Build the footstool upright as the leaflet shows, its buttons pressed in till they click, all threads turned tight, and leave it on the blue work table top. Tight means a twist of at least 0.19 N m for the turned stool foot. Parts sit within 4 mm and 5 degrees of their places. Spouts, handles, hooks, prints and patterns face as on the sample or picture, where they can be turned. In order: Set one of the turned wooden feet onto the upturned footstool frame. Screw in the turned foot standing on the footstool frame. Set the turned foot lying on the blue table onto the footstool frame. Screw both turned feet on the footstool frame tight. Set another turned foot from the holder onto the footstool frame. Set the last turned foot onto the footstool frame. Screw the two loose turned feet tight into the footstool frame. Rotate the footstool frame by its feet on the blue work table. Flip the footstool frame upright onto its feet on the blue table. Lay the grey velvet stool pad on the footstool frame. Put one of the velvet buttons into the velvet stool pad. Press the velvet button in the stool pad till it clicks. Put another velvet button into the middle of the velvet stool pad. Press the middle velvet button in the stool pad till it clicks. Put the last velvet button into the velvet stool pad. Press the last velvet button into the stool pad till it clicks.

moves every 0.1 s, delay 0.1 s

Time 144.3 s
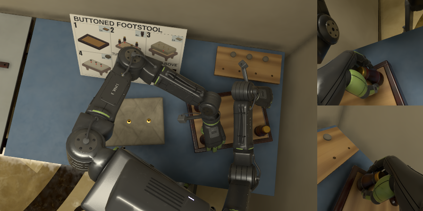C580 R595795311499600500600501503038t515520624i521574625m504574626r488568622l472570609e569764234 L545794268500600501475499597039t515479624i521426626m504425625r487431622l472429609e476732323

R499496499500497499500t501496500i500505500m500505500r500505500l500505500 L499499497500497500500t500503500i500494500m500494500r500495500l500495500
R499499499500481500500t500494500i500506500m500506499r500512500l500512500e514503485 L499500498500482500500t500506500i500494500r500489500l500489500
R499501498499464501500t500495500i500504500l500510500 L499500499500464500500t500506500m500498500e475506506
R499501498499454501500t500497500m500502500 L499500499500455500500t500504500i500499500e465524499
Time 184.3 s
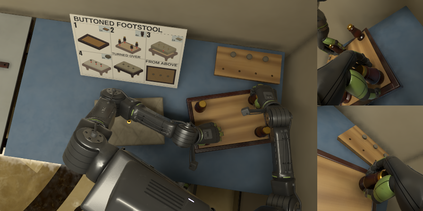C580 R596796309498600500508500600030t511525624i523568625m505571626r487563622l472565609e598754209 L545794268499600500401499487059t516490624i521416625m504416625r488417622l473414609e456767300

Rt510536485m500485494r501495498
hold
hold
R499496501500502500500
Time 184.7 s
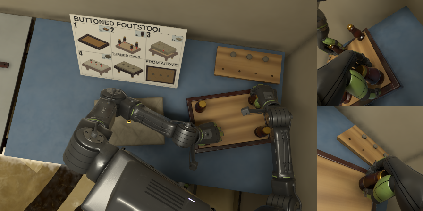C580 R596796309498600500508500600030t513525624i523568625m504571626r488561621l472565609e598754209 L545794268499600501401499487059t516490624i521416625m504416625r488417622l473414609e456767300

R499496501500504500500t510536486r500498499
R499496501500505499500
R499496501499505499500e501498503
hold
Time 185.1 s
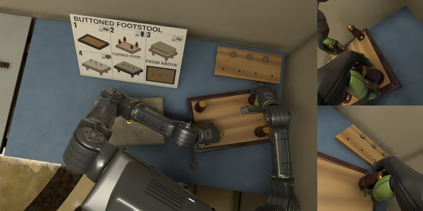C580 R596796310498600500512500599030t514525624i523568625m504571626r488561621l472565609e598755209 L545794268499600501401499487059t516490624i521416625m504416625r488417622l473414609e456767300

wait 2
Rt505520495i498489497m500492498r500499500
Rt500499500i500499500m500499500r500500501
Rt500498500i500502500m500502500r500502500l500502500
Rt500497500i500504500m500504500r500504500l500505500
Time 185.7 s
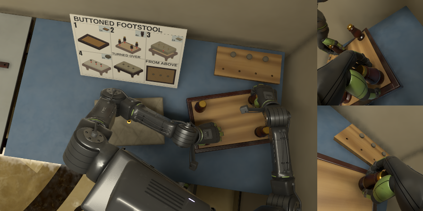C580 R596796310498600500513500599033t513522624i523569626m504571626r487561621l472565609e598754210 L545794268499600500401499487059t516490624i521416625m504416625r488417622l473414609e456767300

R499497499500501500500t501491499i500511499m500510499r500513500l500514500
Rt501486499i499517499m500514499r500518501l499519500
R499500499t502487500i499512500m500508500r500514501l500515500
Rt501495500i499505500m500503500r500511500
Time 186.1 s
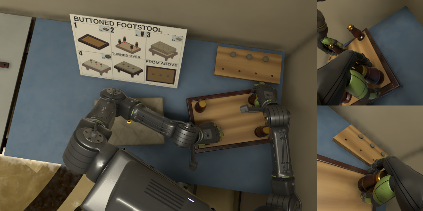C580 R596795310498600500514500599057t514511624i522582625m504583625r487576622l472582610e598754210 L545794268499600501401499487059t516490624i521416625m504416625r488417622l473414609e456767300

Rt500501501i499499501
hold
hold
Rt500501500
hold
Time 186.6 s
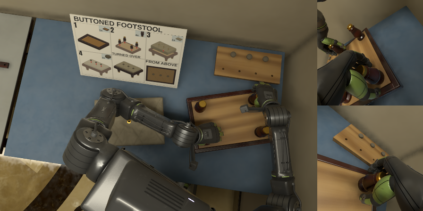C580 R596796310498600500514501599059t515510624i521584626m504584625r487584622l472586610e598754210 L545794268499600500401499487059t516490624i521416625m504416625r488417622l473414609e456767300

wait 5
Rt500512500i500489500m500488500r500488500l500489500 Lt499488500i500513500m500511500r500512500l500513500
Lm500512500
Rt500511500i500488500m500488500r500488500l500490499 Lt500488500i500512500m500512500r500512499l500512500
Rt500508500i500493500 Lt500501500i500501500m500499500r500503499l500502500
Rt500499500i500498500m500499500r500494500l500493500 Lt501495499i500504499m500500499
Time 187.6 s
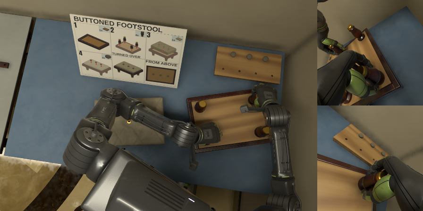C580 R596796310498600500514501599037t515520624i521573626m504573626r487572622l472575609e598754210 L546794268500600501401500487040t515480624i521424626m504425625r488428622l473427609e456767300

Rt501509498i500494498m500497499 Lt502484496i500509498m500503498
Rt502520495i499489497m500494498 Lt502474493i500515497m500507498
Rt502527492i499485496m500492497 Lt502477493
Lt502476493i499519496m500510498r500503500l500503500
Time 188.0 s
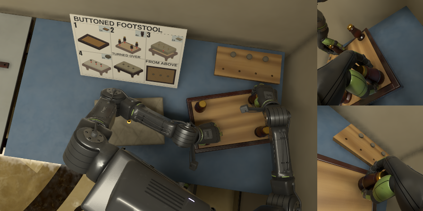C580 R596796310498600500514501599034t515522624i521570625m504572626r487567622l472569609e598754210 L545794268499600501401499487038t515477624i521423625m504424625r488428621l473426609e456767300

Rt502526492i499483496m500490497r500497500l500497500
Rm500489497
hold
Rm501490497
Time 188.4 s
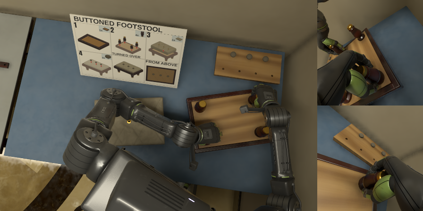C580 R596796310498600500514500599032t515524624i521570626m504571625r487564622l472566609e598754209 L545794268499600501401499487037t515476624i521424625m504425625r488431621l472429609e456767300

Rt502524493i500485496
R500497497500502500500t502522493i500486496m501491497 L497499501500502500500
R503497493500506500500t502521494i500487496 L495499504500506500500
R506497487499511499500t501519495m500491498 L492499507500510500500
R508497482499515499500i499487497 L490499510500513500500
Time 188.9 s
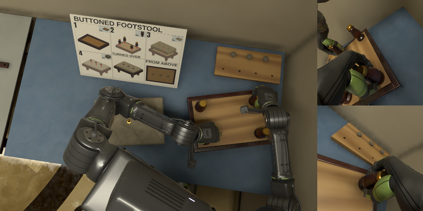C580 R597796308498600500520500598032t515524624i522570626m504572625r487564622l472565609e598755208 L545794269499600500400499493037t516476624i521424625m504425625r488431621l473429609e455766301

R509497479500517500500 L489499513500516500500
R509497478500517500500t501516496i499488497m501492497 L490499514500517500500
R507497478500517499500 L491499515500517500500
R506497477500517499500t501516496i499489497 L492499516500517500500
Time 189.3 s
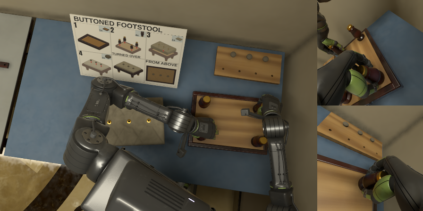C580 R601796299498600500543500590032t515523624i522570626m504571626r487564622l472565609e598756201 L541794273500600500401499516037t515476624i521424625m504425625r488431621l473429609e450760308

R505496477500517500500t501517496 L493500516500517500500
R504496477499516500500t501519495i499487497 L495500516500517500500
R503496477499516500500t502521494i499486496m500491497 L496499516500517500500
R502496477500517500500t502523494i499485496 L497499517500517500500
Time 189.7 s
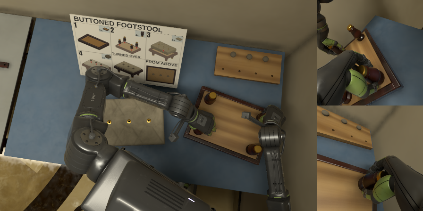C580 R603796289498600500564501577032t515523624i522570626m504571626r487564622l472565609e596759194 L539794279500600500408500540037t515476624i521424625m504425625r488431621l473429609e447753315

R500496476500517499500 L498500517500518500500
R499496476500517499500 L499499516500517500500
R498496477500517500500 L501499516501517500500
R497496477499517500500 L503499516501517500500
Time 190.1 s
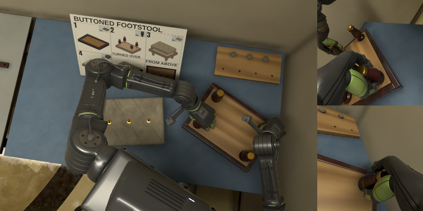C580 R604796279499600501581500558032t515523624i522570626m504571626r487564622l472565609e593761188 L539794286500600500422500562037t515476624i521423625m504425625r488431621l473429609e448747320

R496496477499517500500t501521494i499486496 L504499516500517500500
R495496477500516500500e495503493 L505499516500518500500
R494495478500516499500 L506499515500517500500
R493495478499517499500 L507499514500517500500
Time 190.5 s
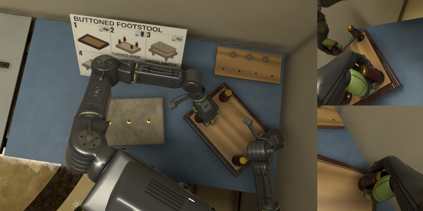C580 R602796269499600502593501537032t515523624i522569625m504571626r487564622l472565609e590763184 L541794292500600500440500580037t515476624i521423625m504425625r488431621l473429609e454744322

R493496481499515500500 L506499512501514500500
R494496485500511500500 L504499510501511500500t500477493m501510498
R496496490500507500500 L502499506500507500500
hold
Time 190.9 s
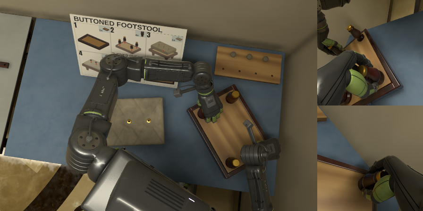C580 R600796262499600502598500518032t515523624i522569625m504571625r487564622l472565609e587766182 L544794296500600500456500590037t515476624i521423625m504425625r488431621l473429609e461742322

Rt500511498i499494499m500496499 L498499502t500488498i500510499m501505499
Rt500501500i500501500m500501500 Lt501500500i501500500m500501500
Rt500498500i500502500m500502500r500502500l500502500 Lt500502500i500498500m500498500r500498500l500498500
Rt500497500i500504500m500504500r500505500l500505500 Lt500504500i500496500m500496500r500495500l500495500
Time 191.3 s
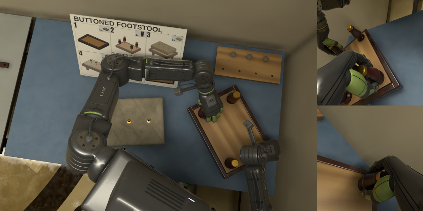C580 R600796261499600502599500516036t515520625i522571626m504572626r487564622l472565609e586766182 L545794296500600500457500590039t515477624i522422626m504423626r488431621l473429609e462742322

Rt500492500i500511500m500510500r500511500l499516500 Lt500513500i499492500m500491499r500487500l500485500
Rt500490499i500514499m500511499r500517500l499518500 Li499491499m500491499r500487500
Rt500490499i499509499r500515500l501514499 Li500495499m500494499
Rt500496500i499503500m500503500 Li500502500m500501500
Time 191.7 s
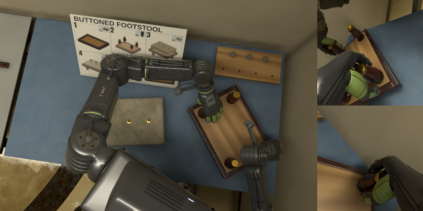C580 R600795261499600502599500516056t515511624i522583625m504582625r487577622l471582610e586766182 L544794296500600500457500590060t515488624i521413625m504414625r488419621l472415609e462742322

Rt500500501l501502500
hold
Rt500502500 Li500502500
Li500501500
hold
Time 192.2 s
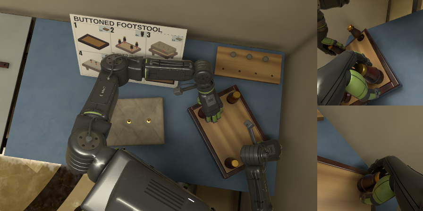C580 R600796261499600502599501517058t515511624i521583626m504583626r487583622l472586609e586766182 L544794296500600500457500590059t515490624i521417625m504416625r488417621l472414609e462742322

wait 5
R499493500 L499487500501500500500
R499485500 L499473501
R499477500 L499460503501497501500e500480511
R498473500 L499457505501494502500
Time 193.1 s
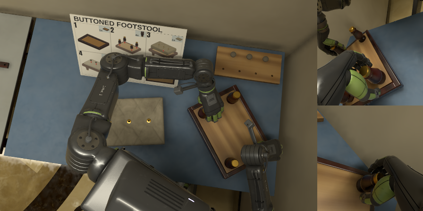C580 R600793261499600502599501517058t515511624i521583626m504583626r487583622l472586609e587766183 L544789297500600501457499590059t515490624i521417625m504416625r488417621l472414609e462740323

R497469504501500501500e508495515 L498466508501489504500
R497469509504500502500e520486515 L498480510501484505500
R496475515507499503500e519486513 L498490512501482506500
R495483519509499505500e507495512 L498495512501482506500
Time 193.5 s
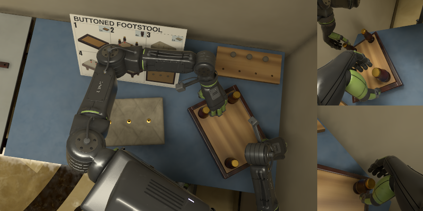C580 R599781264498600505599502517058t515511624i521583626m504583626r487583622l472586609e591762188 L544775300495600502444495583059t515490624i521417625m504416625r488417621l472414609e461732327

R494490522510499506500 L498496511501482506500
R494495522511500506500 L498496511501482506500
R494497522511500505500 L498496512502483506500
R494497522511499505500 L498496512502483505500
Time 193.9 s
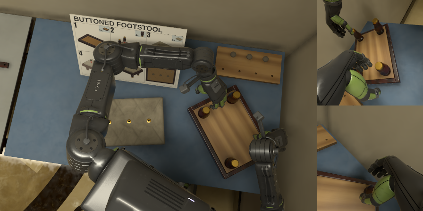C580 R597776273490598518598507519058t515511624i521583626m504583626r487583622l472586609e592762193 L543773305485599500425488565059t515490624i521417625m504416625r488417621l472414609e459730328

R494498522511499505500 L498496512501482505500
R494498522511499506500 L498496512501482506500
R494498521511499506500 L498496511502483506500
R494497521511499505500 L498496511502483506500
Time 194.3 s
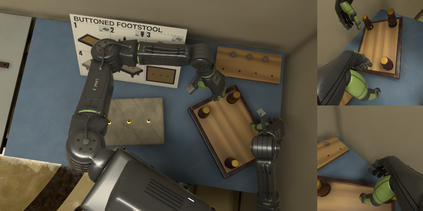C580 R594775283481592533597512521058t515511624i521583626m504583626r487583622l472586609e589765195 L542772310477597497412480543059t515490624i521417625m504416625r488417621l472414609e458728329

R494497522511500505500 L498496512501482505500
R494498522511500505500 L498496513501482506500
R494498522511499505500 L498496512502482506500
R494498522511499505500e494504504 L498496511502483506500
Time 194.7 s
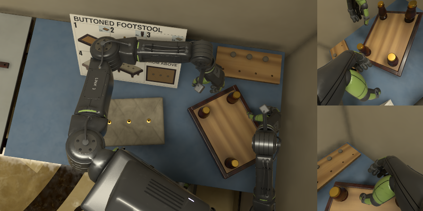C580 R592774294474584547596516524058t515511624i521583626m504583626r487583622l472586609e585768197 L541771316470595492406472518059t515490624i521417625m504416625r488417621l472414609e458725330

R494498522511499506500 L498496512502483506500e502492502
R494498522511500506500 L498496512501482506500e503491502
R494498522511500505500 L498496512501482505500
R494498522511499505500 L498496512502483505500
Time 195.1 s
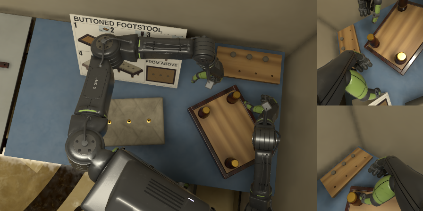C580 R589773304467573559594520528058t515511624i521583626m504583626r487583622l472586609e582769199 L540769321464592485407463492059t515490624i521417625m504416625r488417621l472414609e459722331

R494498522511499505500 L497497512502483506500
R494498522511500505500 L497496512501483506500
R494498522511500506500 L498496512501482506500
R494498522511499506500 L498496512502482506500
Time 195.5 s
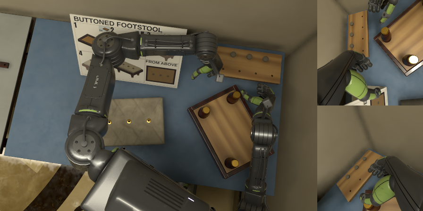C580 R586772314461560570592522532058t515511624i521583626m504583626r487583622l472586609e577772203 L539768326462589476416456468059t515490624i521417625m504416625r488417621l472414609e461720331

R494499522511499505500 L497496512502482506500
R494498522511500505500 L497496511501483506500
R495498519510500505500 L498496511501483506500
R496498516509499504500 L498496511502484505500
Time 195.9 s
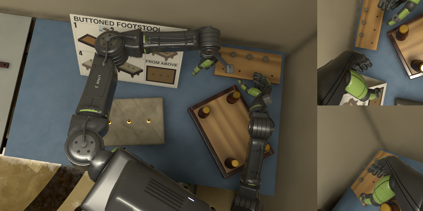C580 R584772325456545578590524537058t515511624i521583626m504583626r487583622l472586609e572773206 L539767331461586467432450447059t515490624i521417625m504416625r488417621l472414609e464718331

R497499512506499503500 L498497509502487504500
R497499509504500502500 L498497506501491503500
L499498502500495502500
hold
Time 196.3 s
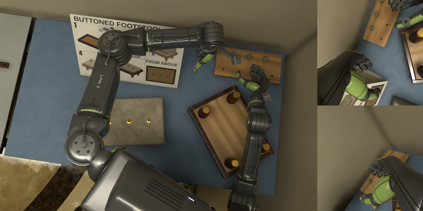C580 R582771331453535581588525540058t515511624i521583626m504583626r487583622l472586609e570774209 L538766335463585461447447434059t515490624i521417625m504416625r488417621l472414609e466717331

R500498499501500500500
hold
hold
hold
